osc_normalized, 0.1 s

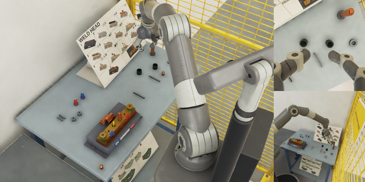R 515 -545 173, 10 -16 -98, -62 -78 6, 33, tips 0 -29 175, 30 122 159, 0 27 178, -30 124 157. Camera -69 748 1446, 29 -59 -75, -89 -45 0

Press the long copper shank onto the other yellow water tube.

[0.015, -0.138, -0.030, -0.010, -0.014, -0.113, 0.57, 0.000, 0.000, 0.000, 0.000, 0.000, 0.000, 0.000, 0.000, 0.000, 0.000, 0.000, 0.000]
